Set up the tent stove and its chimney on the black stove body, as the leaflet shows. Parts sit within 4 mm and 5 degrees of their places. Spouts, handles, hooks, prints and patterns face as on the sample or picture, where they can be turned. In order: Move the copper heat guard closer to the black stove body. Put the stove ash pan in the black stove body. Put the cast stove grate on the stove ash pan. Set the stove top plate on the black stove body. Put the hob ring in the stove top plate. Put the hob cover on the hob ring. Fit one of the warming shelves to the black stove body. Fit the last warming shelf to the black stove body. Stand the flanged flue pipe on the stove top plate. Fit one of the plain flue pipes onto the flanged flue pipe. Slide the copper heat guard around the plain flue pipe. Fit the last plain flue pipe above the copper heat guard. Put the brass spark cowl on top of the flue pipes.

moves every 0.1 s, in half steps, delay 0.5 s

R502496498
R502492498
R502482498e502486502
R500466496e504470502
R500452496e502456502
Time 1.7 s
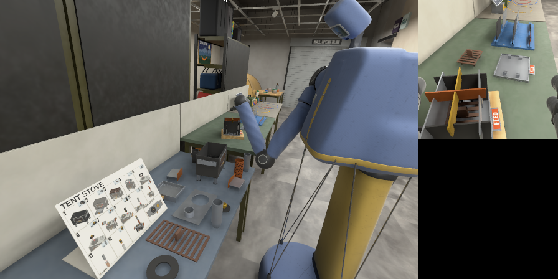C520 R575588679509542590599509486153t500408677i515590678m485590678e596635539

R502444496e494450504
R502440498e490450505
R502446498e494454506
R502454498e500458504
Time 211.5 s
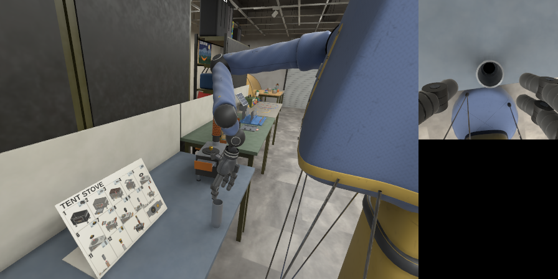C520 R521630443486599509556500583076t500450676i515548678m485549678e518499531

R496554500500500500500m500502500
R500538500
R500528500t500497500i500502500
R500514498
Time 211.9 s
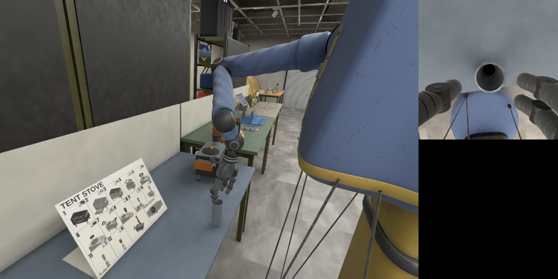C520 R520639444486599510556500583066t500456676i515544678m485544678e521508533

R500504498
hold
hold
Rt500504500i500496500m500496500
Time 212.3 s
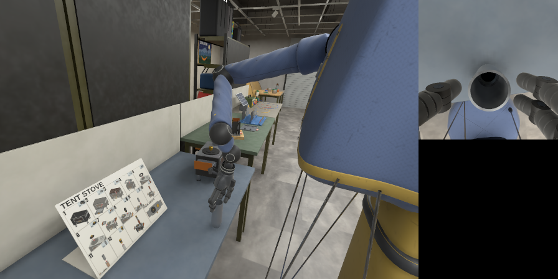C520 R519650445487599510556500583070t500453677i515546678m485545678e523515533

Rt500505500i500495500m500495500
Rt500505500i500495500m500495500
Rt500505500i500495500m500495500
Rt500505500i500495500m500495500
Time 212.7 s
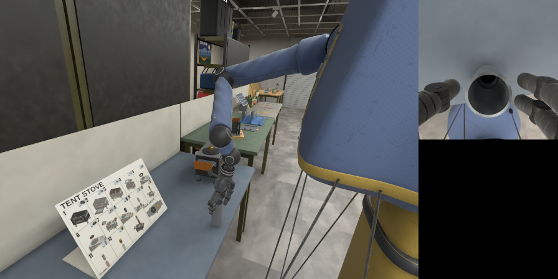C520 R519651445486599509556500583071t500453677i515546678m485546678e523515533

Rt500505500i500495500m500495500
Rt500505500i500495500m500495500
Rt500505500i500494500m500495500
Rt500505500i500494500m500495500
Rt500505500i500494500m500495500
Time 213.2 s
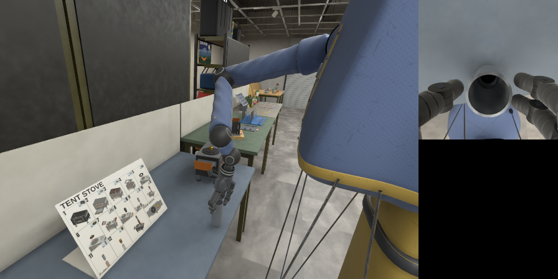C520 R519651445486599509556500583059t500459677i515540678m485540678e523515533

Rt500501500i500494500m500495500
Rt500501500i500499500m500499500
Rt500511497i500492498m500493498
Rt500522493i500485495m500486496
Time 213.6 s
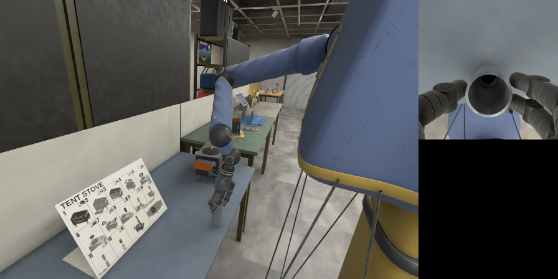C520 R519651445486599509556500583047t500464677i515534678m485534678e523515533

Rt500529489i500479492m500480493
Ri500479493
Ri500478493m500479493
hold
hold
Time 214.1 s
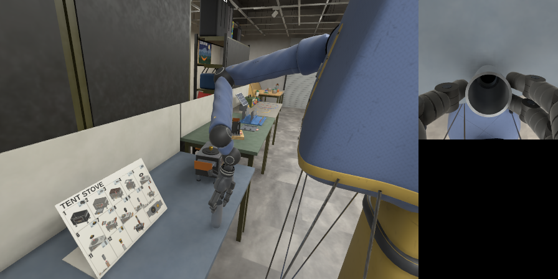C520 R519651445486599509556500583042t500466677i515531679m485531678e523515533

R502480496
R502458500
R499432516
R499412538
R500402562e544406563
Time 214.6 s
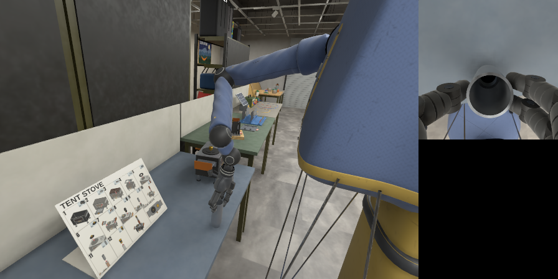C520 R519651445486599509556500583040t500468676i515531678m485530678e523515533

R501404578e567402581
R498408588e586404586
R498410592
R498414594502500498500
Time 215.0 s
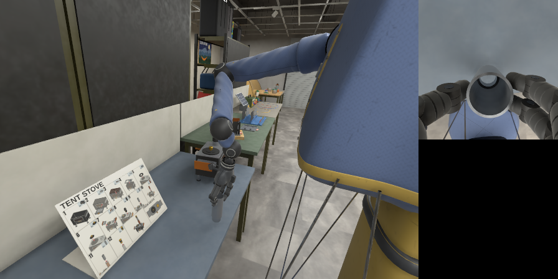C520 R519639449486599509556500583040t500468676i515531678m485530678e525505538

R500416594
R499416596e625428571
R499414596e634430565
R499416596e631436553
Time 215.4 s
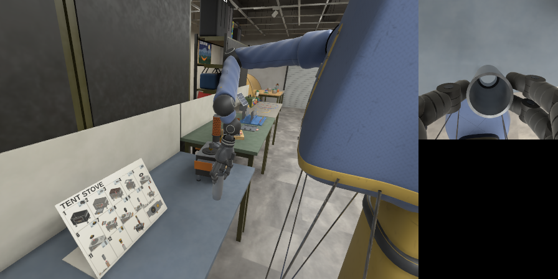C520 R519620467486599509556500583040t500468676i515531678m485530678e541485554

R497418596e631446545
R497420598500500498500e634456539
R499420598e626466529
R499420598e621470522
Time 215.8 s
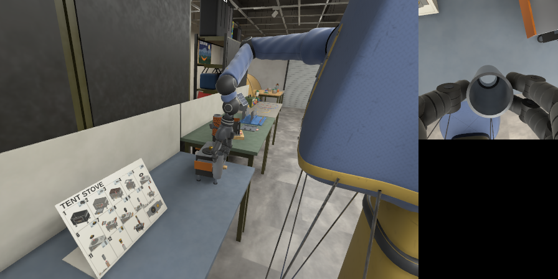C520 R519603487486599509556500583040t500468676i515531678m485530678e566470568

R499420598
R499420600
R499422600
R499424602502500498500e582490504
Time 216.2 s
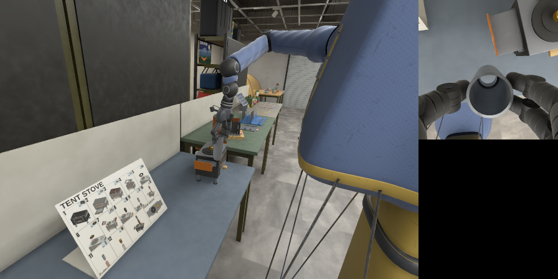C520 R519587508487599509556500583040t500468676i515531678m485530678e593459576

R499424604e572490501
R499426602e560494498
R499428602e552498498
R499430604e544496497
